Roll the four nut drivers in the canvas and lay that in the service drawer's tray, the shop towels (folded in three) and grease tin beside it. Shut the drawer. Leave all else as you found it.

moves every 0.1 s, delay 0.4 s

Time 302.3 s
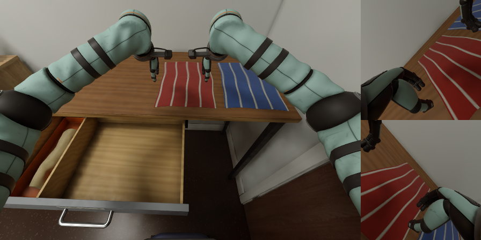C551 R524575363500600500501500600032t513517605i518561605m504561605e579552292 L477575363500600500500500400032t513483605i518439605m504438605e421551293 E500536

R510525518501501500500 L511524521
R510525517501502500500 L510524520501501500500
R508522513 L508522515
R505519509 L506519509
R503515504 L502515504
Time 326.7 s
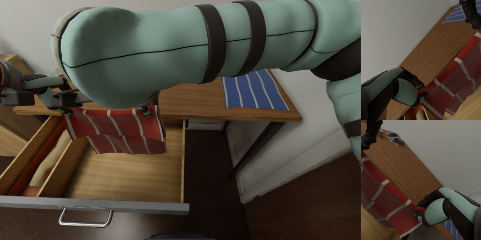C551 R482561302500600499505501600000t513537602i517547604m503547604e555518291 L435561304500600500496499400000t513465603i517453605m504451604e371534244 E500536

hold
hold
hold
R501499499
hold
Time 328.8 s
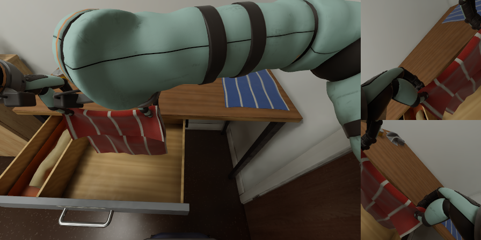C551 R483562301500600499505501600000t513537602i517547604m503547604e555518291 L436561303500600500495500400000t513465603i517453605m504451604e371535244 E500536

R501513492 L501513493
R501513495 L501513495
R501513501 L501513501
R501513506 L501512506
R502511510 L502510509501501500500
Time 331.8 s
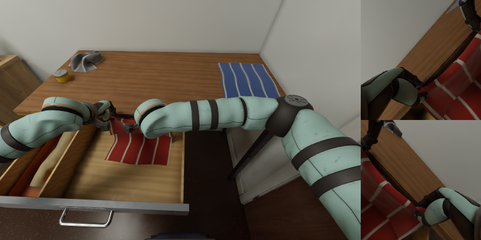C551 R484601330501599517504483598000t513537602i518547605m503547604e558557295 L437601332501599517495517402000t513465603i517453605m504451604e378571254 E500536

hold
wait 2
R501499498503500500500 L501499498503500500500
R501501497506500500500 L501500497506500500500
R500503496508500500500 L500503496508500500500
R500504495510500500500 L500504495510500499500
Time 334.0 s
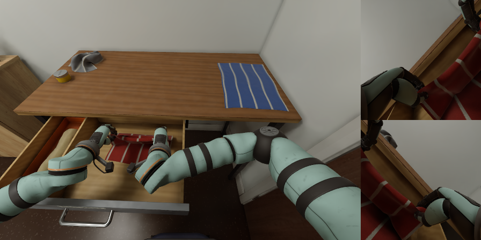C551 R483615317502589546504453588000t513537602i518547605m503547604e555580288 L436615319503588547495547412000t513465603i517453605m504451604e375587232 E500536

hold
hold
hold
R500503495499500500500 L500502496
R500507490498500500500e500512493 L500507491499500500500
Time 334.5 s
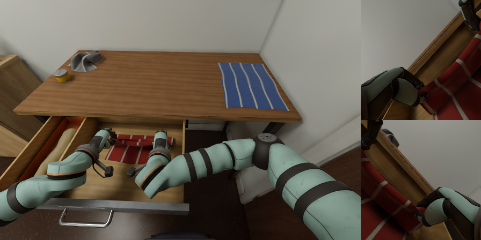C551 R483616316502589546504454589000t513537602i518547605m503547604e555582287 L436616318503589545495545411000t513465603i517453605m504451604e375586231 E500536

R501510487498500500500e501519489 L500510488498500500500
R502511487498500500500e501517490 L500511487497500501500
R501511488498500500500e500511493 L500510488497500501500
R500508490497500501500 L500508490497500500500
R500507491497500501500 L500507492497500500500
R501506493497500500500 L500506493497500500500
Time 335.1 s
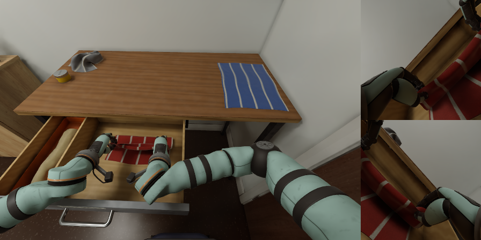C551 R483621311502590543504457590000t513537602i518547605m503547604e555589283 L436621313502590543495543410000t513465603i517453605m504451604e375587227 E500536

R501504495 L500504494e499498501
R501502496499500500500 L501502496499500501500
hold
L501498499
hold
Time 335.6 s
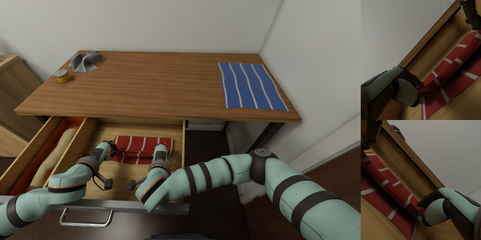C551 R483626307502592538504462592000t513537602i518547605m503547604e555592281 L436626309502592538495538408000t513465603i517453605m504451604e374587225 E500536

hold
R501499498498500500500t501506498 L501498498498500500500
R501499497497500500500i499494498m500499500 L501498497497500500500
R501498497496500501500t501503499i499496498m500501500 L500499497496500500500t501496499i500505498m500501500
R500498497495500501500t500496501i500501500m500503501e500496502 L500499497495500500500t500504501i500499500m500498501
R500499497495500500500t500489502i500507500m500506501 L501498497495500500500t500510502i501494501m500495501
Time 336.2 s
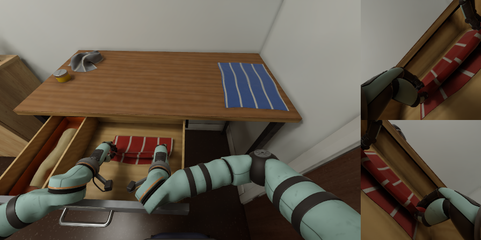C551 R483626306502593537504463593000t513537602i518547605m503547604e555593281 L436626308502593536495537407000t513465603i517453605m504451604e374586226 E500536

R501498496496500500500t501490502i500505501m500504501 L501498496496500501500t500509502m500497501
R501498496497500500500t500488502i500509501m500507501 L500498496497500501500t500511501i500491500m500493500
R501498496497500500500t500496500i500503500m500502500 L500497496497500500500t500504500i500497500m500498500
R501497496497500500500t500493500i500507500m500507500 L501497496497500500500t500507500i500494500m500494500
R500497495497500500500t500499500i500501500m500501500 L501497496497500500500t500502500i500498500m500498500
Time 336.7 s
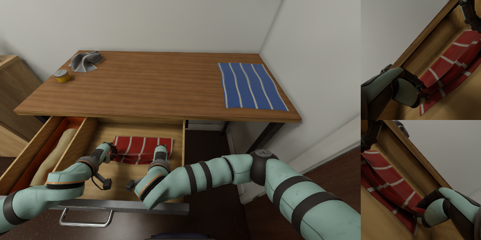C551 R483626305501596529504471596010t513529604i518551605m503552605e556593281 L436626307501596529495529404011t513472604i518449605m503448605e374584228 E500536

R500498495497500500500t500494500i500506500m500506500 L501497495496500500500t500506500i500494500m500494500
R501498494496500501500t500498500i500502500m500502500 L500498494496500500500t500502500i500498500m500498500
R501498493496500501500t500495500i500504500m500505500 L500498493496500501500t500504500i500496500m500496500
R500497492496500500500t500498500i500501500m500501500 L501498492496500501500i500498500m500498500
R500497490496500500500t500497500i500502500m500502500e498502498 L500498491496500500500t500503500i500498500m500498500
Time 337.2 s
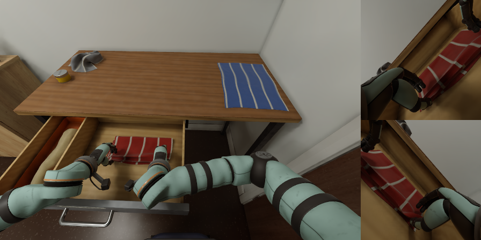C551 R483626303501597523504477597024t513521605i518558605m503557605e555594280 L436626305501597523495523403025t513479604i518442605m503442605e373582229 E500536

R500498489496500500500 L500497490495500500500
R500498489496500500500 L501497489495500500500t500501500
R501497490496500500500i500501500 L501497490496500500500
R501496492496500500500 L500496491497500501500
R501495494497500500500 L500495493497500501500
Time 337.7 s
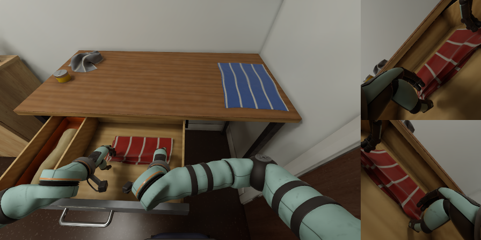C551 R483626298501599515504485599032t512517604i518561605m503562605e555596278 L435626300501599515495515401033t513483604i518438605m503438605e372579229 E500536

R500490497498500501500 L501490498497500500500
R500484500498500501500 L501484501497500500500
R501478503497500500500e494498501 L501477503
R502473505m500501500e494490508 L501473505498500500500
R501468509498500500500e497475520 L501469510497500500500
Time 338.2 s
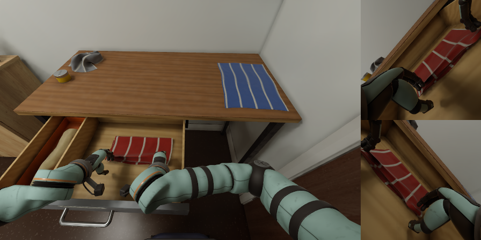C551 R482623295500600509504491600033t512517604i518562605m503562605e554599276 L435623297500600508495508400033t513484604i518438605m503438605e370576230 E500536

R501465514497500500500t500499500i500501500e500459530 L501465514497500500500t500501500i500499500m500499500
R502463518497500500500e504448532 L502462519497500500500
R502462520498501500500e505446528 L502462521
R502467517498501500500e504457518 L502468517498500500500
R502476511e504472510 L502478511
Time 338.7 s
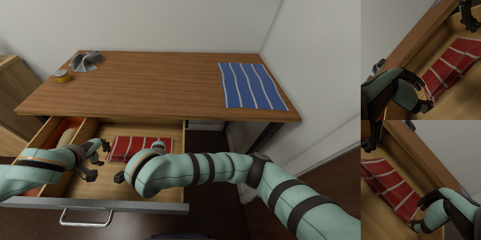C551 R483609299500600504504496600034t512516604i518563605m503563605e552589283 L435609301500600504495504400033t513484604i518438605m503438605e369566238 E500536

R501487505e502487505 L501487506
R501495501e501499501
Re501503500
hold
R501498499t500499500i500501500m500501500 Li500499500m500499500
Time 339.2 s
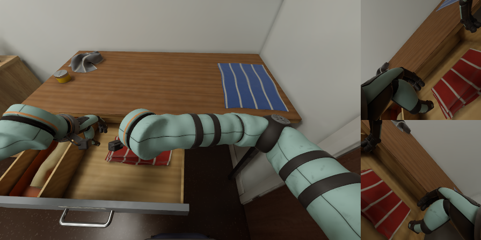C551 R483595307500600501505499600035t512516604i518563605m503563605e554568293 L436595309500600500495500400035t512484604i518437605m503437605e371559247 E500536

R502496503e502500500 L501496503
R504494509t500497500i500502500m500503500e505496501 L501494508t500502500i500498500m500498500
R508490517t501496500i500503500m500504500e509490503 L500490515i500499500m500499500
R510486525t501498500i500502500m500502500e511490503 L499487522t500503500i500498500m500498500
R512483531t500495500i500505500m500505500e509496501 L499484527500501500500
R514481535500501501500t500498500i500502500m500502500e508501500 L499483530t500502500i500498500m500498500
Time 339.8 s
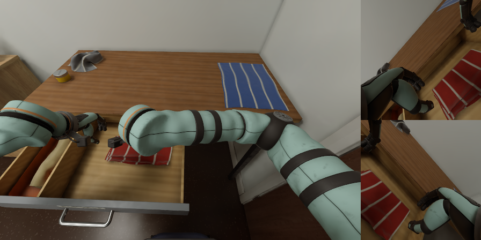C551 R484594309500600501505499600037t512515604i518564605m503564605e555567293 L436594311500600500495500400036t512485604i518436605m503436605e372559248 E500536

R516483536t500493500i500507500m500507500e507502499 L499483531i500498500
R518485536t500498500i500502500m500502500e507501500 L500484531t500502500m500498500
R519488534t500493500i500507500m500506500e506501500 L500486528m500499500
R519492532501501500500t500498500i500502500m501502500 L500490524501501501500
R520495528t500493500i500506500m501506500 L499492521
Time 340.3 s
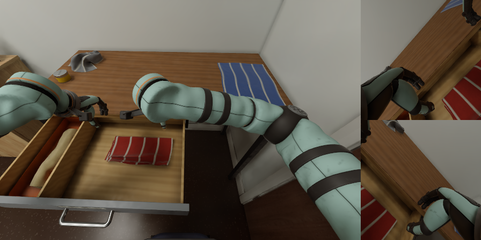C551 R489587325500600500506500600046t513510605i518568605m503569605e560563294 L435587325501600499494499400041t512488604i518434605m503434605e377560257 E500536

R521498525t500497500i500502500m500502500 L500494519501500500500
R524499524t500494500i500506500m500506500 L502495519
R527499524t500497500i500503500m500503500 L502496519
R529499524t500495500i500505500m500505500 L503496519
R531500523 L503495518
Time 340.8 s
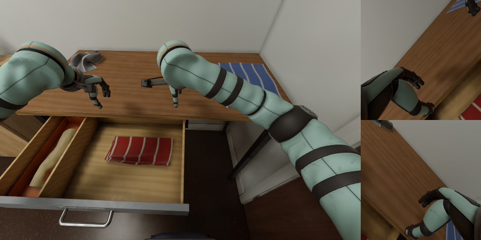C551 R499583343500600500507500600060t512503605i518576606m504576605e565563293 L434582339500600500493500400044t512489604i518433605m503433605e383561266 E500536

R532500522t500496500i500504500m500504500 L502496516
R533500522t500497500m500503500 L503496514
R533501521t500497500i500502500m500503500 L503497512
R534501521i500501500 L503497510
R533502521m500502500 L502497507
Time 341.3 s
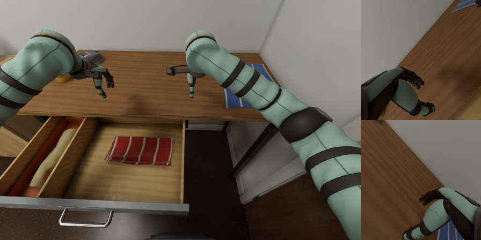C551 R516583358500600500507500600073t512497605i518583606m504582605e572563292 L435580351500600500493500400044t512489604i518433605m503433605e389561273 E500536

R532502520 L501497504
R534503520
R535504521
R537506523
R539508523
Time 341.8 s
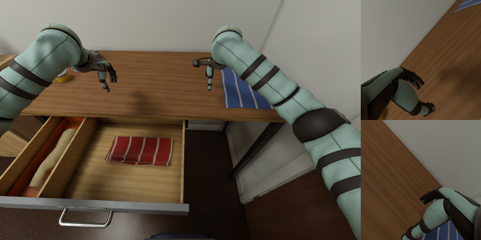C551 R532585369500600500507500600079t512494604i518585606m503585606e578562291 L436580356500600500493500400044t512489604i518433605m503433605e393561276 E500536

R537510520
R533511517502500500500
R524511513
R516511508
R508511503
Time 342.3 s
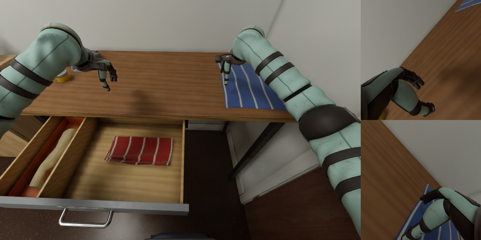C551 R552589382499600500506500600079t512494604i518585606m503585606e579560291 L436580356500600500493500400044t512489604i518433605m503433605e393561276 E500536

R502511499
R499510497
R499507497
R500503498
hold
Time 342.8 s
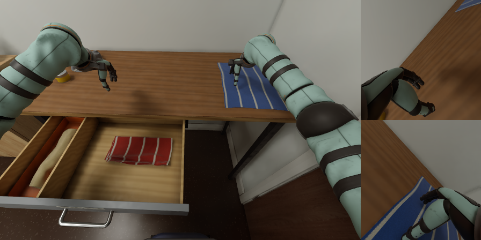C551 R562596388499600501506499600079t512494604i518585606m503585606e577560292 L436580356500600500493500400044t512489604i518433605m503433605e393561276 E500536

hold
hold
hold
R500498496
hold
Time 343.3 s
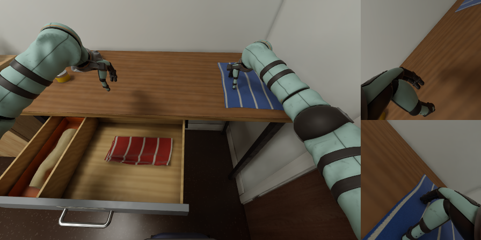C551 R562599388499600501506499600079t512494604i518585606m503585606e577561292 L436580356500600500493500400044t512489604i518433605m503433605e393561276 E500536

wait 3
R500499497
R500500497
R500501498
R500501498
hold
R500501498t501500500
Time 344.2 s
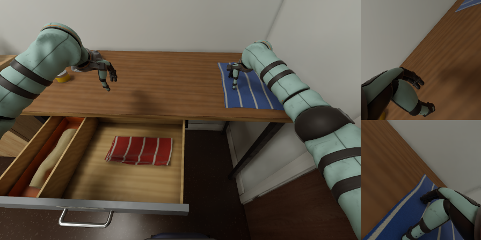C551 R562600388500600501506499600079t512494604i518585606m503585606e578562291 L436580356500600500493500400044t512489604i518433605m503433605e393561276 E500536

R499501498
R497501497
R494501496
R492500496
R490500496
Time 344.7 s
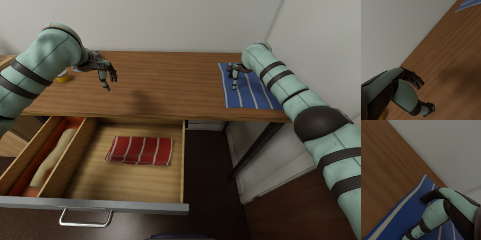C551 R562600388500600502507498600080t512493604i518585606m503585605e578562292 L436580357500600500493500400044t512489604i518433605m503433605e393561277 E500536

R488501496500500500500m501499500
R486500496
R484500495t502501501
R482501495
R481501495m500499500
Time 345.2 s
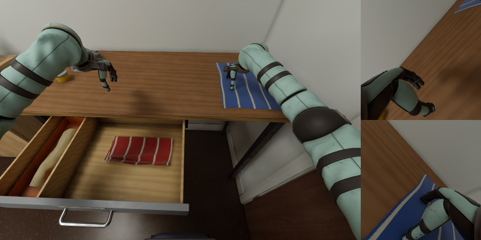C551 R558600387500600502507498600080t512493604i518585606m503586605e577563291 L436580357500600500493500400044t512489604i518433605m503433605e393561276 E500536

R479501494t503501501
R477501494
R477501494
R476501494
R474501494
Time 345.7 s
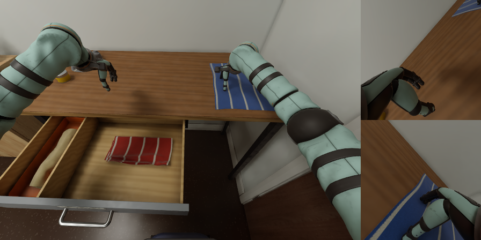C551 R549600386500600502507498600079t512493604i518585606m504585605e573564292 L436580357500600500493500400044t512489604i518433605m503433605e393561277 E500536

R474501494i500501499
R474501494
R473501493
R474501493
R474500494t502502500
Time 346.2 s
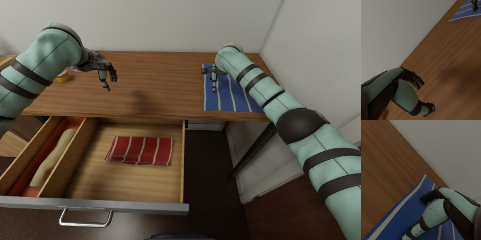C551 R536600383500600502507498600079t513493604i518585606m504585605e567565293 L436580357500600500493500400044t512489604i518433605m503433605e393561277 E500536

R474500494i500500501m500500501
R475500493
R475500493
R476501494
R478501494t501500500
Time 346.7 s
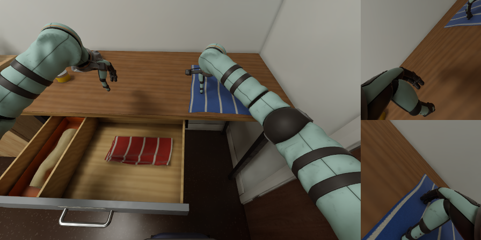C551 R522600381500600501507499600079t513494604i518586605m504585605e558564293 L436580357500600500493500400044t512489604i518433605m503433605e393561277 E500536

R479501494
R481501495t500499501m501498500
R482501495
R484500494
R486500495
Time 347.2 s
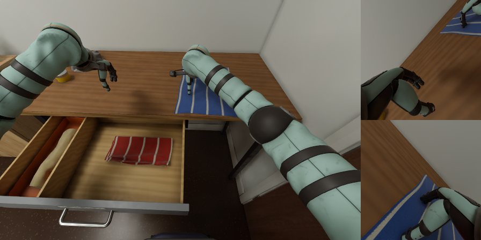C551 R509600379500600502507498600079t514494604i518586605m503586606e549563293 L436580357500600500493500400044t512489604i518433605m503433605e393561277 E500536

R488501496
R490501495
R493500495
R495500496
R497501497
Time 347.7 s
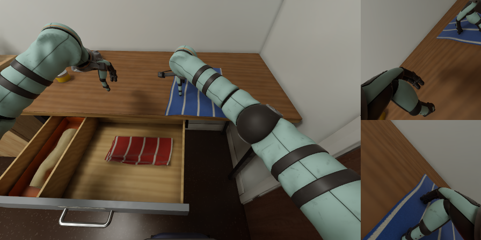C551 R499600378500600502507498600080t513493604i518586605m504585605e541560292 L436580357500600500493500400044t512489604i518433605m503433605e393561277 E500536

R499501497t501501500
hold
Rm500498500
hold
Rt501502500
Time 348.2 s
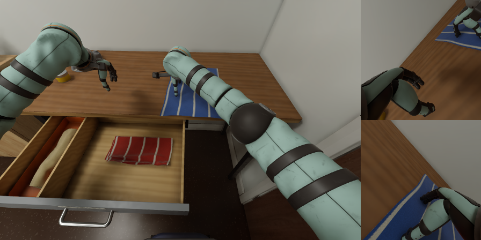C551 R496600377500600502507498600080t513493604i518586605m504585605e539560292 L436580357500600500493500400044t512489604i518433605m503433605e393561277 E500536

R501498497t501503501 L503498500t501501500i500498500m500499500
R501495497t501504501i500499500m500498501 L506498501
R503490496t500504501i500498500m500499500 L509498502501500500500t500502500i500498500m500498500
R505486495499500500500t500507501i500499500m500498500 L513498502
R509485494t500510501i500497501m500497500 L519499502501500500500
R513487493t500499500i500498500m500499500 L524500503
R520489492t500501500i500497500m500499500 L530501504
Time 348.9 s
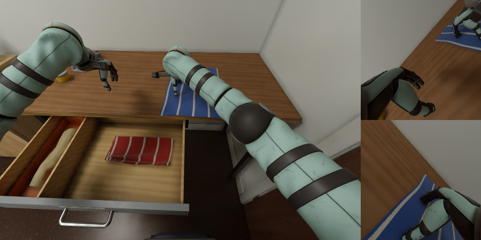C551 R496599377500600502507498600076t513496604i518585606m503584605e540560292 L437580357500600500493500400045t513490604i518431605m503432605e394561277 E500536

R527490490t500497499i500501499m500498500 L536503505
R533490488t500501499i500498499m500495500 L540504505
R536491487t500502500i500497500 L543505505
R536492487t500504500i500496500m500495500 L542505505
R534494488i500495500e531507496 L540505504
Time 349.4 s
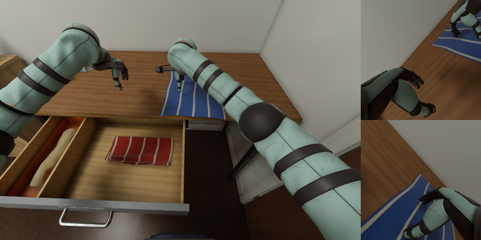C551 R503593374500600501506499600068t513500605i518581606m503581605e551563293 L450581360500600501493501400047t513491604i518431605m503431605e403562284 E500536

R532496489t500504500m500496500 L538505504
R530498489i500496500 L536505504
R529499489t500504500i500495500m500496500 L535505504
R528499490i500498500m500499500 L535505504
R524499491t500501500i500499500m500498500 L529505504
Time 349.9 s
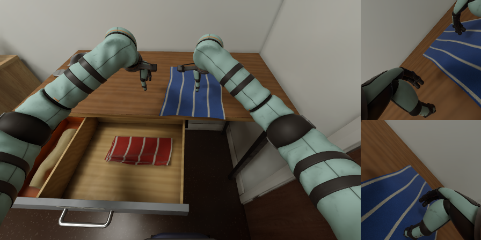C551 R523589367500600501506499600058t513504605i518575605m504575605e570570291 L474585363500600501494501400048t513491604i518431605m503431605e419563291 E500536

R517499493t500501500i500499500 L521503502
R510498495t500506500i500495500m500497500 L512501500
Rt499500500i500499500m500499500 L504499499
Rt500506500i500496500m500497500
Rt500498500i500501500m500500499
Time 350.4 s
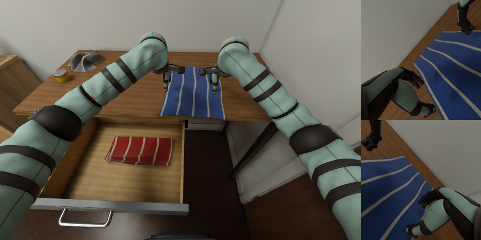C551 R536589363500600501506499600052t513507605i518572605m504571605e581573287 L490588366500600501493501400048t513491604i518431605m503431605e434562294 E500536

Rt500499500m500501500
Rm500501500
hold
R499499500 L498498498
hold
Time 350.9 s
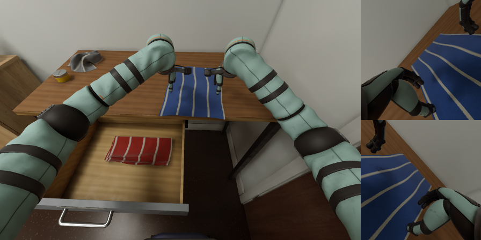C551 R537589363500600501507499600048t513510605i518570605m504570605e582573287 L492589366500600501493501400048t513491604i518431605m503431605e435562294 E500536

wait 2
R500501499 L500502499
R500505499 L500506499
R500509499 L499510499
R500512499 L499514500
R500514499501500500500 L499516500
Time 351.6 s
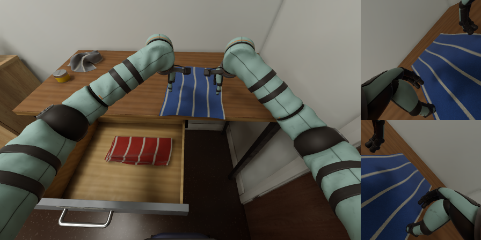C551 R537589363500600501507499600048t513509605i518570605m504570605e582573287 L491589366500600501493501400048t513491604i518431605m503431605e435563294 E500536

R499514499 L499515499
R499511498 L499511499
R500506498 L500507499
R500502499 L500503498
hold
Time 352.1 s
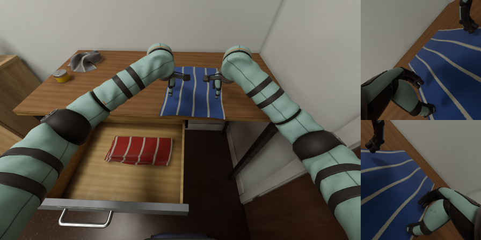C551 R537596363500600501507499600048t513509605i518570605m504570605e582577285 L491596367500600501493501400048t513491604i518431605m503431605e435567293 E500536

L499498499
hold
hold
hold
R500499498 L500499498
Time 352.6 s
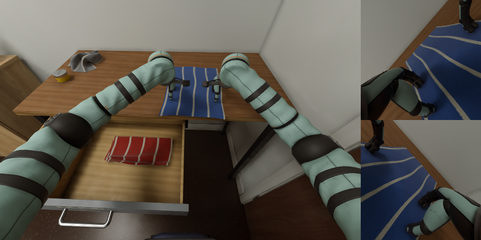C551 R537599363500600501507499600048t513509605i518570605m504570605e582578284 L491600367500600501493501400048t513491604i518431605m503431605e435568292 E500536

R500500498 L500501498
R499500499 L500502499
R499500499t500501500i500498500m500498500 Lt501499500
R500501499t500504500i500497500 L499502499t501495500i500503500m500502500
Rt500501500i500498500 Lt501490500i500506500m500503500
R500502500
Rt500502500i500499500m500498500 Lt501489499i500506500m500504500
R500501500t500505500i500497500 Lt501491498i500505499m500504499
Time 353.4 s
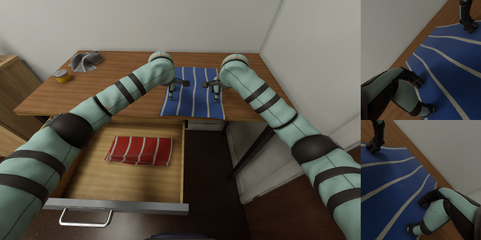C551 R537600363500600501507499600047t512510605i518569605m504569605e582578285 L491600367500600501493501400047t512491604i518431605m503430605e435568293 E500536

Rt501510499i500494499m500497499 Lt500494499m500504499
Rt501515498i500491499m500496499 Lt500498500m500503500
Rt501515498i500492499m500495499 Lt500501501i500500501
R500501499t500498501i500502501m500500501 Lt500502501i500499501m500500501
Rt500492501i500505501 Lt500505501i500497501m500499501
